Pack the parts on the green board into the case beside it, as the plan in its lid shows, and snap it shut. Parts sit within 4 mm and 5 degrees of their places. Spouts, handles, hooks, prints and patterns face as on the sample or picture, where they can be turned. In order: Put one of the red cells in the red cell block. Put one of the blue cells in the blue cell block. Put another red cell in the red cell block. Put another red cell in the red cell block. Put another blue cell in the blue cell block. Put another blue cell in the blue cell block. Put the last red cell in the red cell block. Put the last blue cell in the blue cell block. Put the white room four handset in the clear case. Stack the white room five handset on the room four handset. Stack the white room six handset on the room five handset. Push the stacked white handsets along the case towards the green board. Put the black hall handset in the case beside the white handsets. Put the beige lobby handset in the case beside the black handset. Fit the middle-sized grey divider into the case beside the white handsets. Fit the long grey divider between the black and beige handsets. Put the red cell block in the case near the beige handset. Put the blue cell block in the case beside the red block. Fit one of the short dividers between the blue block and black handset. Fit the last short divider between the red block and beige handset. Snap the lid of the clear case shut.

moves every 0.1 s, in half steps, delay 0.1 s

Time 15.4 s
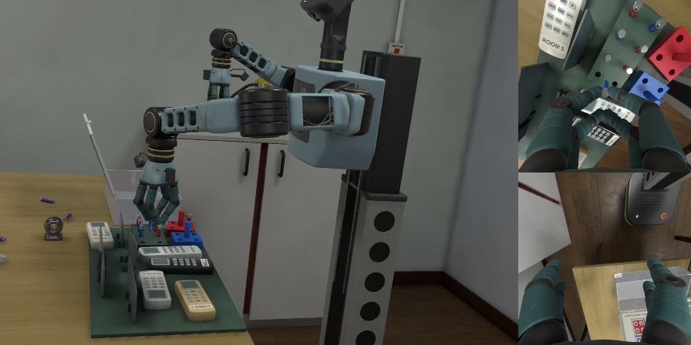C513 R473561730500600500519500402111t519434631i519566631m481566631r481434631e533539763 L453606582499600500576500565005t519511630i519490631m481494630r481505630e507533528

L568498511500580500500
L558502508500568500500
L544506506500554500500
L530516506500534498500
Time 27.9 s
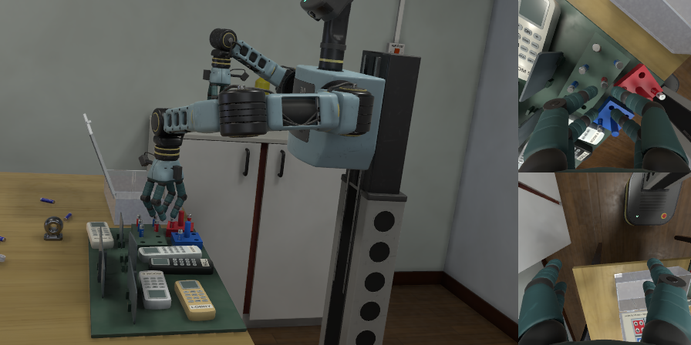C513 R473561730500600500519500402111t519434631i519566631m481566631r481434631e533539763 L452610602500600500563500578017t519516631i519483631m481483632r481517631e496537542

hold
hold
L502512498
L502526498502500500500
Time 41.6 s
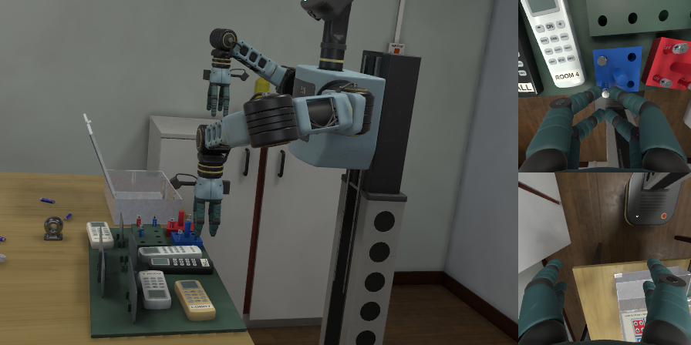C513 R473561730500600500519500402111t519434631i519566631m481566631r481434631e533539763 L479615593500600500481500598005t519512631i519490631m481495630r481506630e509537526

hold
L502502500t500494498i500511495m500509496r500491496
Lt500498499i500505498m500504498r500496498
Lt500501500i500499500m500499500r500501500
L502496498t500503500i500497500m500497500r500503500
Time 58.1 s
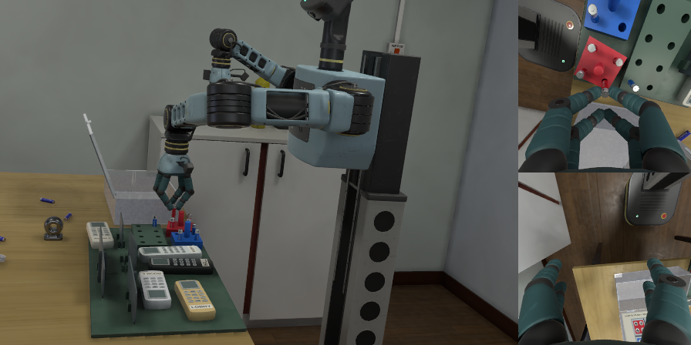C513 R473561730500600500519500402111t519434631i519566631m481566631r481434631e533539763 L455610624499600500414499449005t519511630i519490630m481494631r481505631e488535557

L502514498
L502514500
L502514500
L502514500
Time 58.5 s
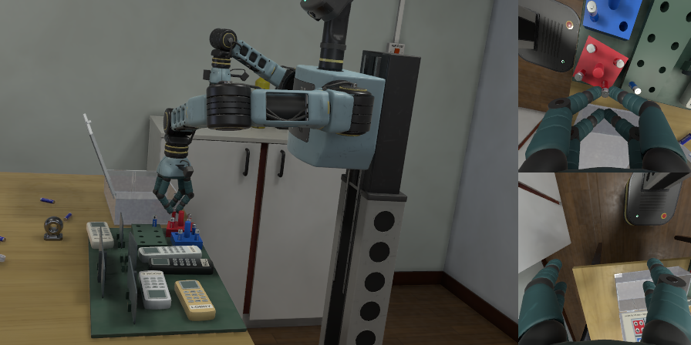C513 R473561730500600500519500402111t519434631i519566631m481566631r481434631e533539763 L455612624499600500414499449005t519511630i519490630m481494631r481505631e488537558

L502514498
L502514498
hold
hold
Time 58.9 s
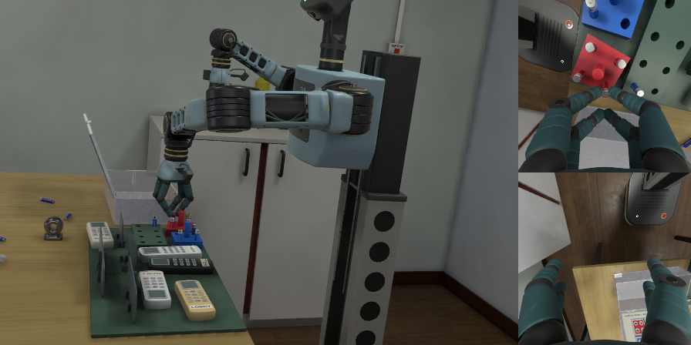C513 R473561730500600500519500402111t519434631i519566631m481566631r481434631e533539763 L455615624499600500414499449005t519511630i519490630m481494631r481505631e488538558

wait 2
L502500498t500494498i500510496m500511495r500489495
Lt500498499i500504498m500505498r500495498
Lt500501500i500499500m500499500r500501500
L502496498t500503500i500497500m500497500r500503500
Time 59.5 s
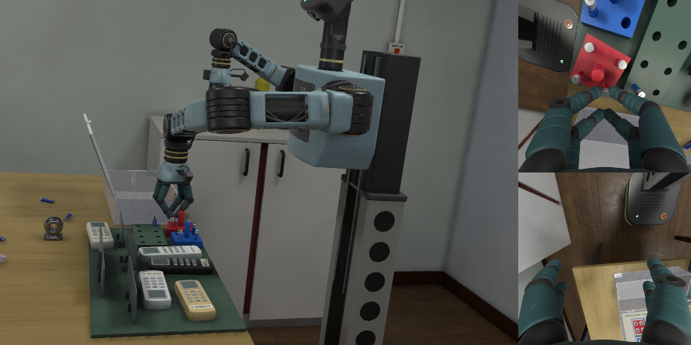C513 R473561730500600500519500402111t519434631i519566631m481566631r481434631e533539763 L455615624499600500414499449007t519512630i519489630m481493631r481506631e488538558

L502476498t500504500i500495500m500495500r500505500
L502454498t500504500
L496446496500496498500t500501500i500498500m500493500r500508500
L486450492500490498500i500499500
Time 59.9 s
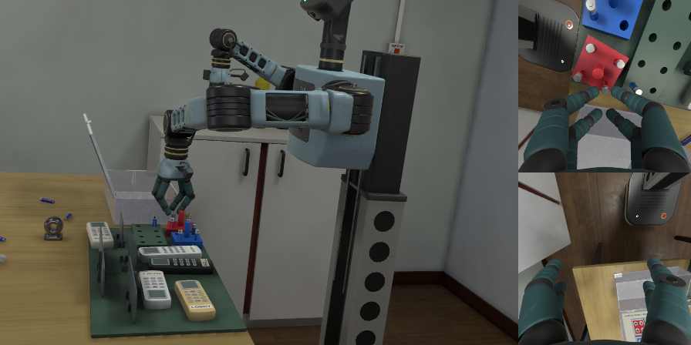C513 R473561730500600500519500402111t519434631i519566631m481566631r481434631e533539763 L455611623499600500414499449016t519516630i519485631m481488631r481511631e488536557

L468466482500474498500t500500501r500505500
L452480472500458500500m500498500
L446492470500448500500i500499501
L450500472500446500500
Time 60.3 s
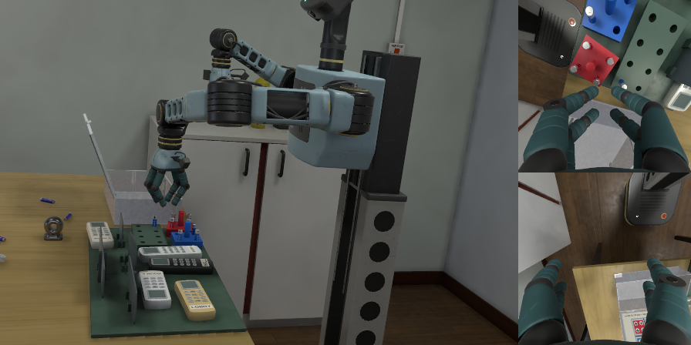C513 R473561730500600500519500402111t519434631i519566631m481566631r481434631e533539763 L449606620500600500424500435016t519516631i519484631m481484631r481516631e488534557

L460512476500460500500
L470522482
L482520488
hold
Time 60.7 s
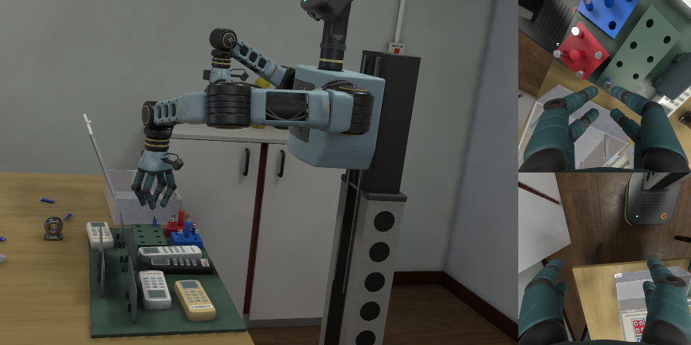C513 R473561730500600500519500402111t519434631i519566631m481566631r481434631e533539763 L443609617501600500437500423017t519516631i519483631m481484631r481516631e488536558

hold
L500502498
hold
hold
L502512498502500500500
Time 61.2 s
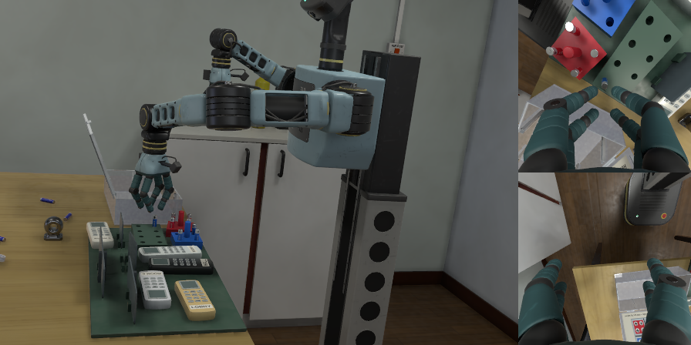C513 R473561730500600500519500402111t519434631i519566631m481566631r481434631e533539763 L442610617500600500437500423017t519516631i519483631m481484631r481516631e488537558

L502526498
L502536498
L502538498
L502528498
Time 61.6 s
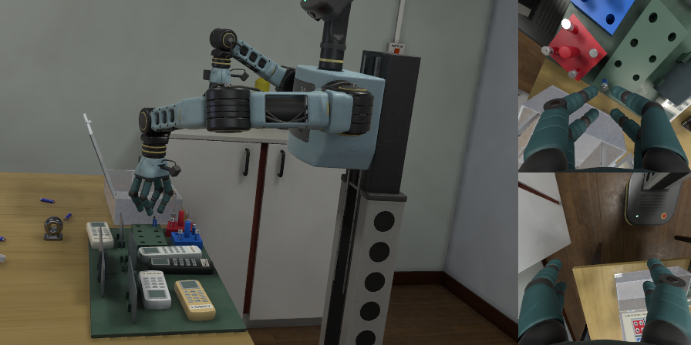C513 R473561730500600500519500402111t519434631i519566631m481566631r481434631e533539763 L442613617500600500437501423017t519516631i519483631m481484631r481516631e488539559

hold
hold
hold
hold
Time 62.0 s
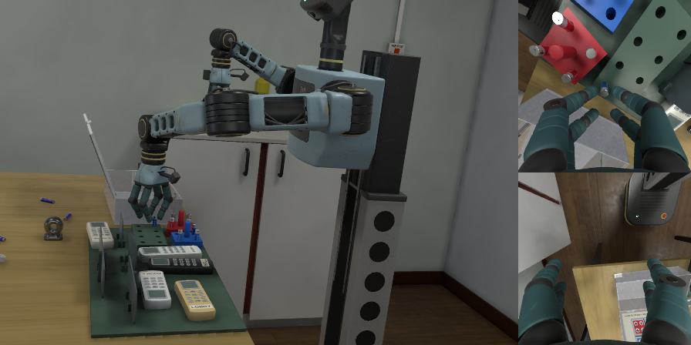C513 R473561730500600500519500402111t519434631i519566631m481566631r481434631e533539763 L442616617500600500437501423017t519516631i519483631m481484631r481516631e488540559

Lt500494500i500506500m500505500r500494500
hold
Lt500494500i500506500m500505500
Lt500494500i500506500m500505500r500494500
Lt500499499i500501499m500505500r500494500
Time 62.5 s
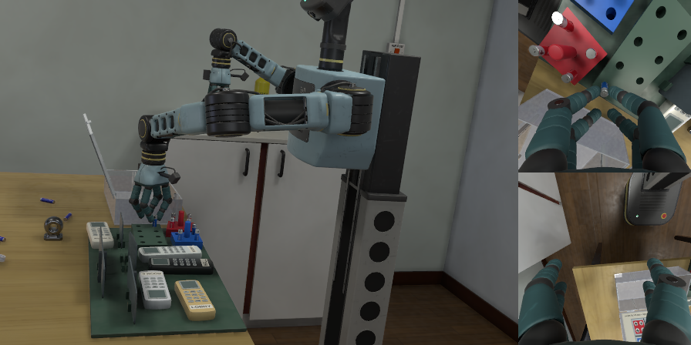C513 R473561730500600500519500402111t519434631i519566631m481566631r481434631e533539763 L442616617500600500437501423007t519511632i519487632m481489631r481511631e488540559

Lm500505500r500494500
Lt500498499i500504499r500498500
Lt500493498i500510497m500504498r500495497
Lt500490497i500514495m500509495r500491495
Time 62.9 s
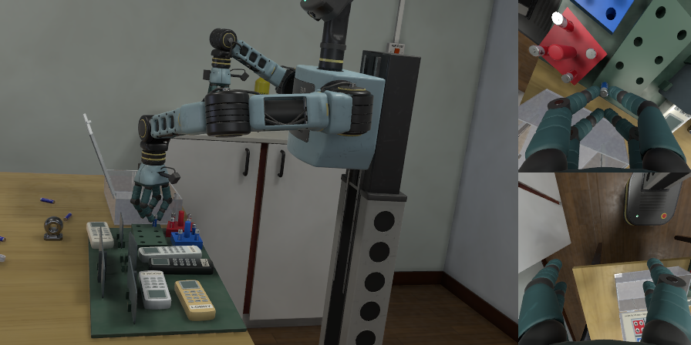C513 R473561730500600500519500402111t519434631i519566631m481566631r481434631e533539763 L442616617500600500437501423007t519511631i519487632m481492632r481507632e488540559

Lt500489495i500517492m500512493r500488493
L502494500i500517493m500511494
L502474500t500490496
L502450498
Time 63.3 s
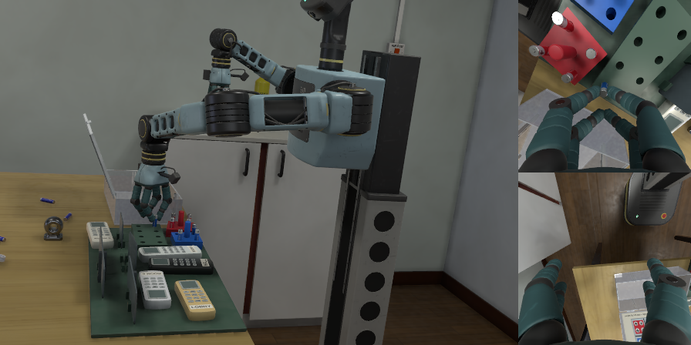C513 R473561730500600500519500402111t519434631i519566631m481566631r481434631e533539763 L442616617500600500437501423005t519509631i519488632m481494630r481505630e488540559

L510422490
L516406482500496500500
L526414472500484500500
L532436462500468500500
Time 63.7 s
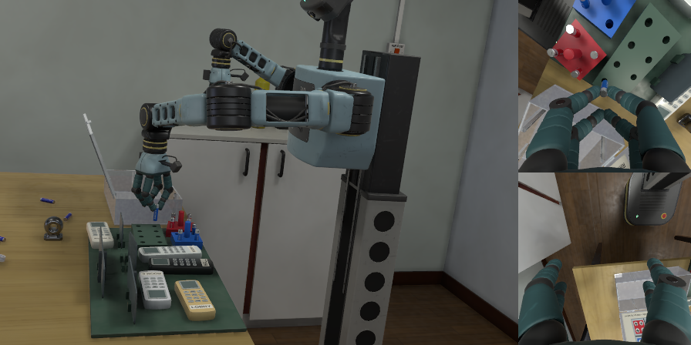C513 R473561730500600500519500402111t519434631i519566631m481566631r481434631e533539763 L443605616500600501437500422005t519509631i519488632m481494630r481505630e489534555

L546462446500446500500
L559480432500430500500e537476428
L559496432500426500500
L552510440500434498500
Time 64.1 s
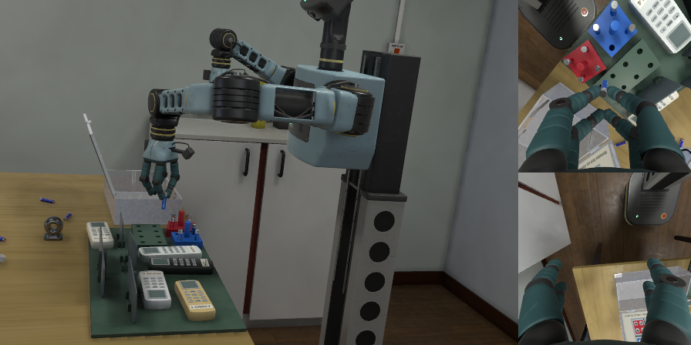C513 R473561730500600500519500402111t519434631i519566631m481566631r481434631e533539763 L450599608499600500460500408005t519509631i519488632m481494630r481505630e494530544

L542526454500454498500
L534542464
L524552474
L516554482
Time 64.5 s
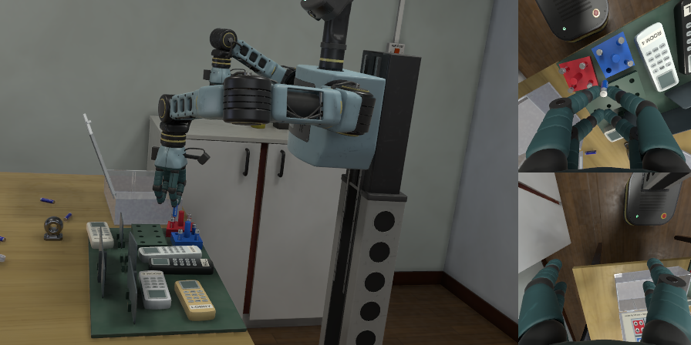C513 R473561730500600500519500402111t519434631i519566631m481566631r481434631e533539763 L456603601500600500484500401005t519509631i519488632m481494630r481505630e498531538

L510542490
hold
hold
hold
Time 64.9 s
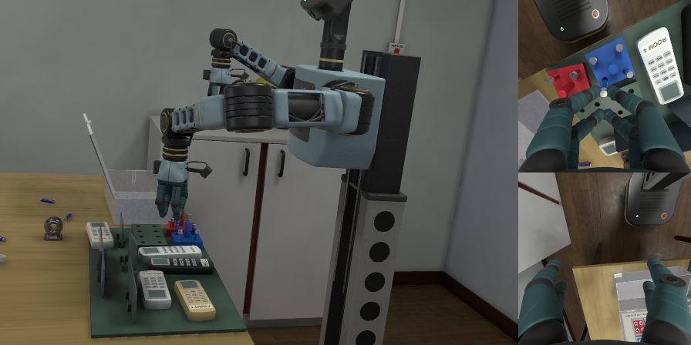C513 R473561730500600500519500402111t519434631i519566631m481566631r481434631e533539763 L457609600500600500484500401005t519509631i519488632m481494630r481505630e498533538

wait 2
L502500498
L502502498
L502506498
L502508500
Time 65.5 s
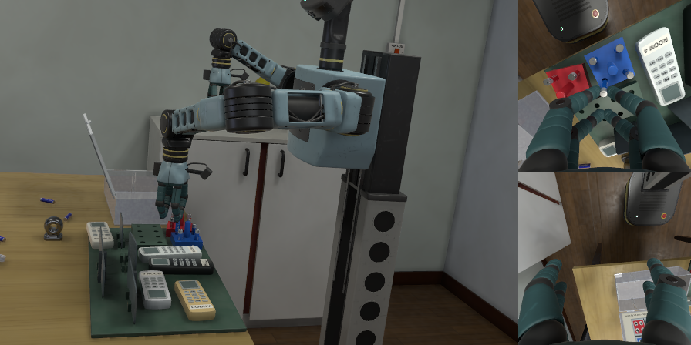C513 R473561730500600500519500402111t519434631i519566631m481566631r481434631e533539763 L457610600500600500484500401005t519509631i519488632m481494630r481505630e498534538

L502510500
L502512500
L502512498
L502514498
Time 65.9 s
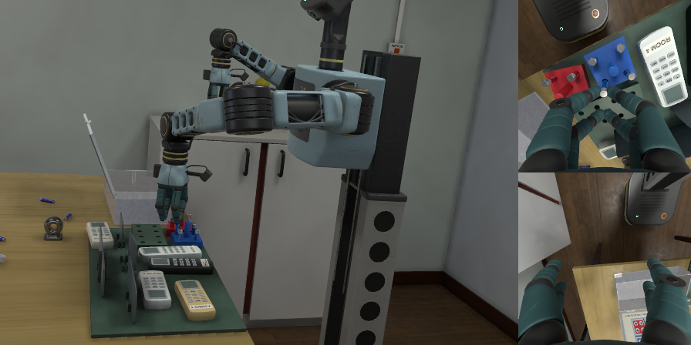C513 R473561730500600500519500402111t519434631i519566631m481566631r481434631e533539763 L457611600500600500484500401005t519509631i519488632m481494630r481505630e498535538

L502514498
L502516498
L502516500
L502514500
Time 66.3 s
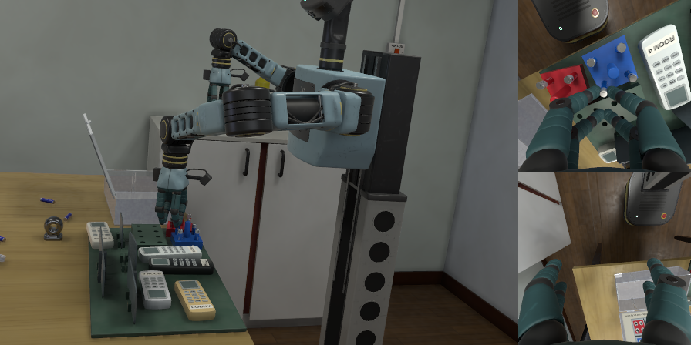C513 R473561730500600500519500402111t519434631i519566631m481566631r481434631e533539763 L457614600500600500484500401005t519509631i519488632m481494630r481505630e498536538

hold
hold
hold
L502500498
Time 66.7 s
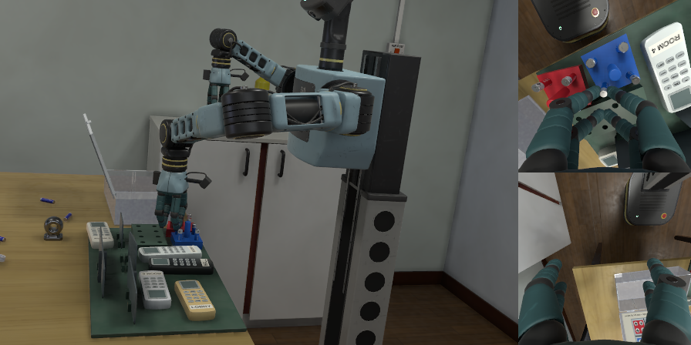C513 R473561730500600500519500402111t519434631i519566631m481566631r481434631e533539763 L457615600500600500484500401005t519509631i519488632m481494630r481505630e498536539

hold
hold
L502500498t500494498i500510496m500506497r500493497
Lt500499500i500502500m500501500r500499500
Lt500502500i500498500m500498500r500502500
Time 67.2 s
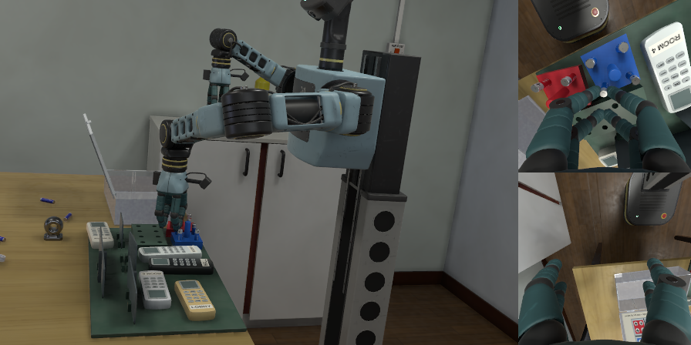C513 R473561730500600500519500402111t519434631i519566631m481566631r481434631e533539763 L457615600500600500484500401005t519510632i519488632m481493630r481505630e498536539

L502496498t500504500i500496500m500497500r500504500
L502484498t500507499i500493499m500493500r500508500
L502466498i500495499m500493500r500508500
L502442500t500503499i500498499r500507500
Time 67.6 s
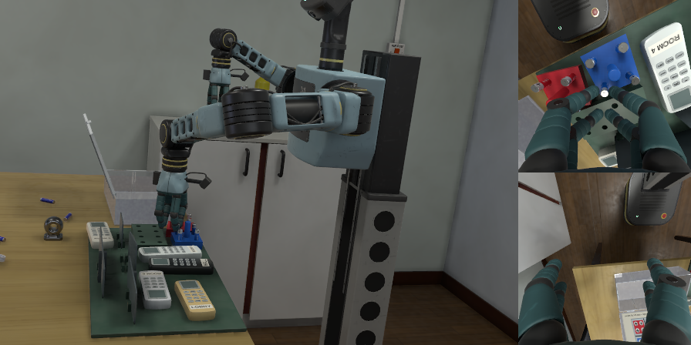C513 R473561730500600500519500402111t519434631i519566631m481566631r481434631e533539763 L457614600500600500484500401016t519515631i519483632m481488631r481511631e498536538

L502426500i500501499m500497500
L502426500t500499500
L502436498
L502458498m500499501
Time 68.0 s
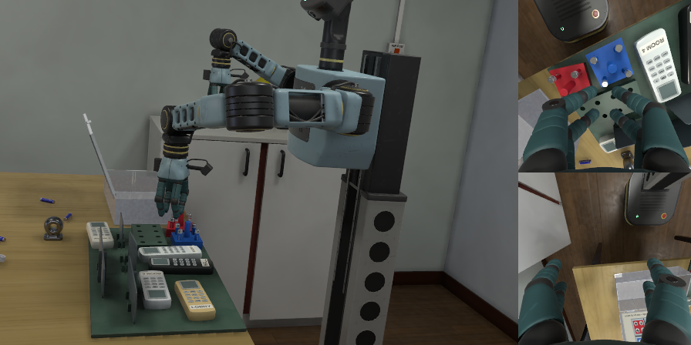C513 R473561730500600500519500402111t519434631i519566631m481566631r481434631e533539763 L457604600500600500484500401018t519517631i519483631m481484631r481516631e499531537

L502476498
Lm500499500
hold
Lr500501501
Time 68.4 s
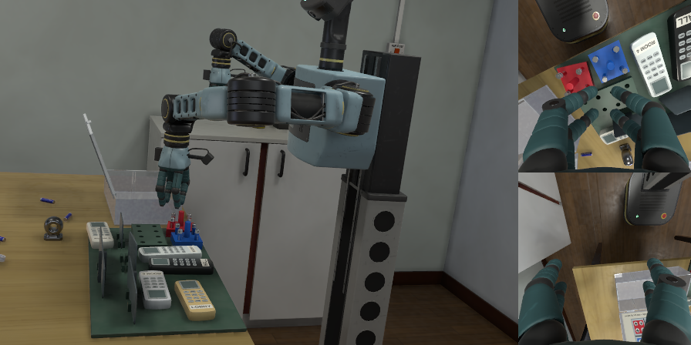C513 R473561730500600500519500402111t519434631i519566631m481566631r481434631e533539763 L457600600500600500484500401017t519516631i519483631m481483631r481516631e499530537

hold
hold
B502494502
B506483505
B511469509
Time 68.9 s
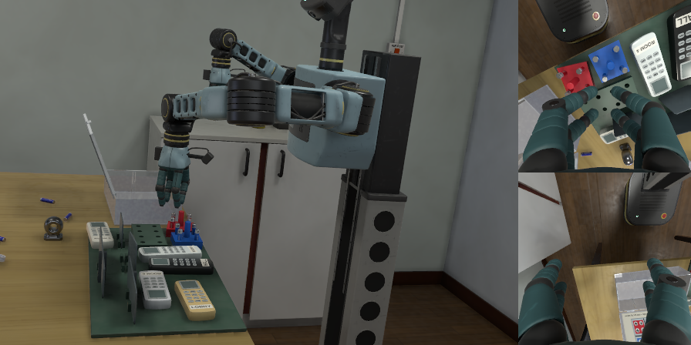C513 R472560730500600500519500402111t519434631i519566631m481566631r481434631e531539765 L457600600500600501485501401017t519516631i519483631m481483631r481517631e498530539

B516458511
B519449514
B521444516
B522441517
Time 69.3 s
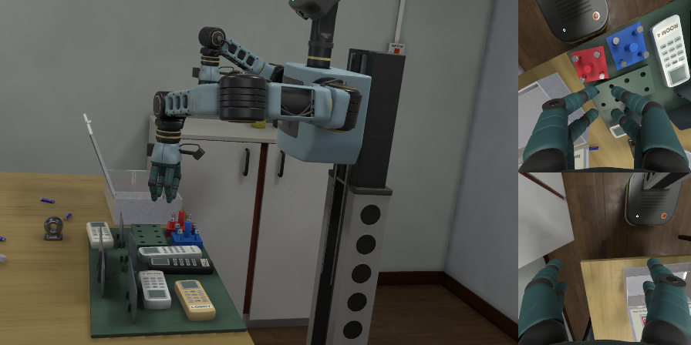C513 R459561744500600500523500403111t519434631i519566631m481566631r481434631e515538782 L448600613500600500488500401017t519516631i519483631m481483631r481517631e491530554

B522441517
B520444516
B518451514
B515459511
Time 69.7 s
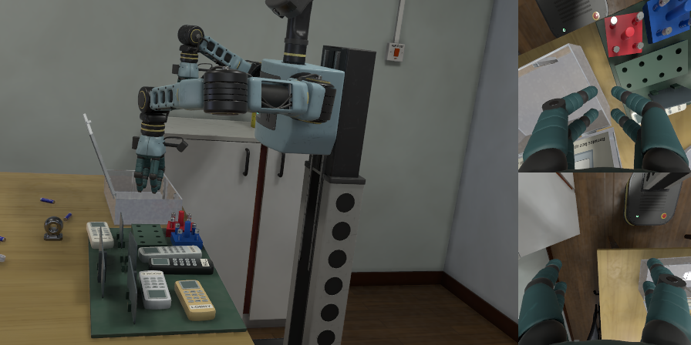C513 R440561761500600500527500404111t519434631i519566631m481566631r481434631e496539801 L436600630500600500493500400017t519516631i519483631m481483631r481517631e483530572

B511470508
B506483505
hold
hold
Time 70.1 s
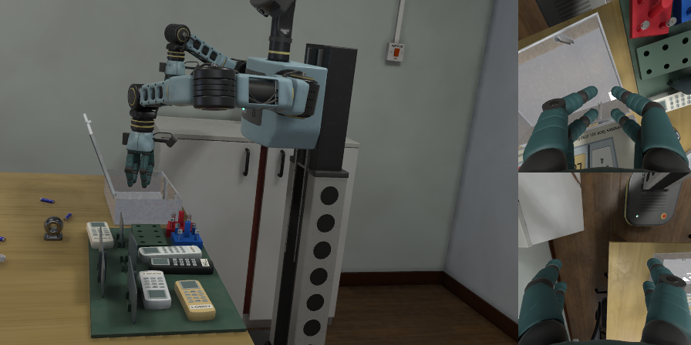C513 R432561768500600500529500404111t519434631i519566631m481566631r481434631e489539807 L430600637500600500495500400017t519516631i519483631m481483631r481517631e479530578

hold
hold
hold
hold
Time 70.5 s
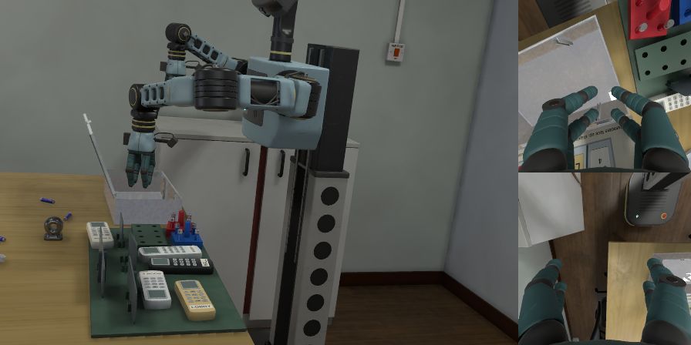C513 R433561767500600500529500404111t519434631i519566631m481566631r481434631e489539807 L431600636500600500495500400017t519516631i519483631m481483631r481517631e479530578

hold
hold
hold
hold
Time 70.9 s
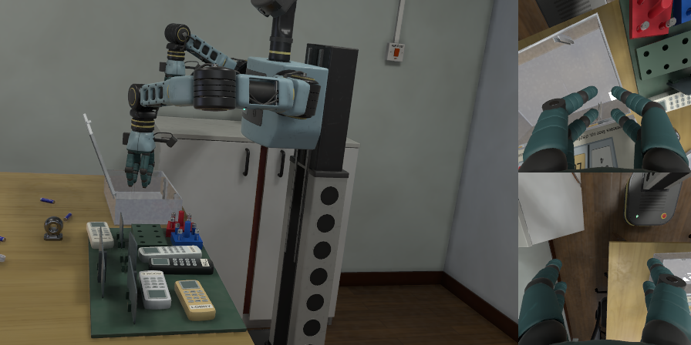C513 R432561768500600500529500404111t519434631i519566631m481566631r481434631e489539807 L431600636500600500495500400017t519516631i519483631m481483631r481517631e479530578

L502500500
hold
hold
L512500478500496500500t500505500i500496500m500495500r500505499
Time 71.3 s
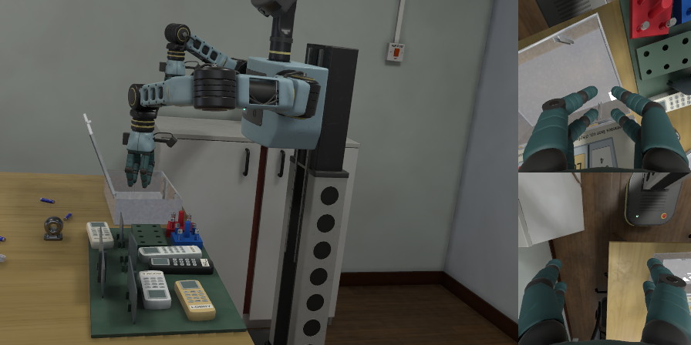C513 R432561768500600500529500404111t519434631i519566631m481566631r481434631e489539807 L431600636500600500495500400017t519516631i519483631m481483631r481517631e479530578

L522502456500492500500t500517500i500484500m500483500r500516499
L537504420500486500500t500520500i500481500m500481500r500519500
L551506392500480500500m500485500
L563508371500474500500
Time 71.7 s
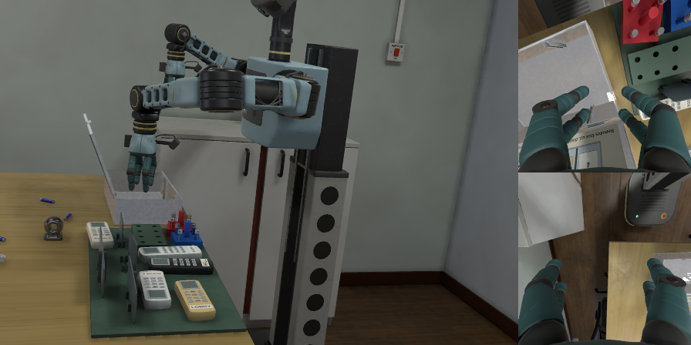C513 R432561768500600500529500404111t519434631i519566631m481566631r481434631e489539807 L435601627500600500500500400052t519535631i519467631m481467631r481533631e486530572

L569510357500472500500
L571510351500470500500
L573510349500470498500
L573512349498470498500
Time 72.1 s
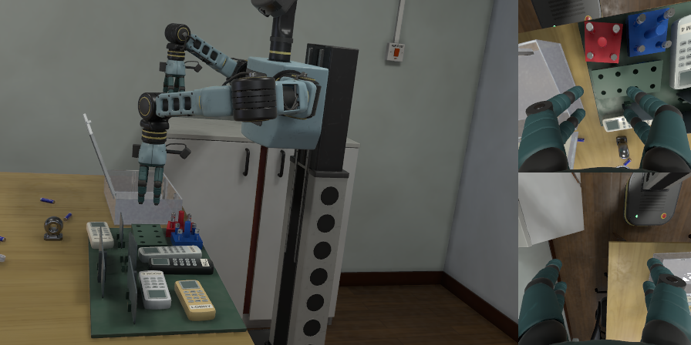C513 R432561768500600500529500404111t519434631i519566631m481566631r481434631e489539807 L445602606499600501515501401057t519537631i519464631m481463631r481536631e506532561

L573512351498470498500
L569516361498470498500
L561520374498468498500
L551532396498476498500
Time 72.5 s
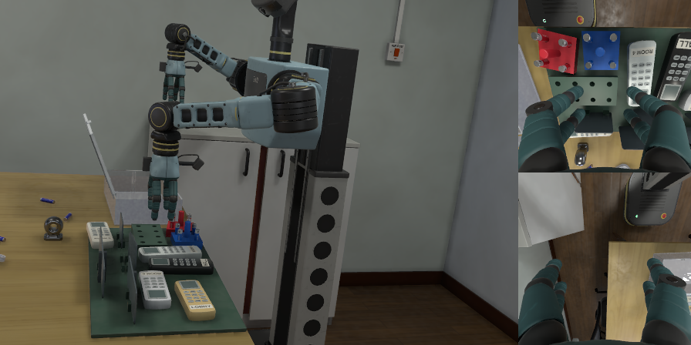C513 R433561768500600500529500404111t519434631i519566631m481566631r481434631e489539807 L455604584500600501531501405057t519537631i519464631m481463631r481537631e525534557

L541542418
L528554444
L518554464
L510542480
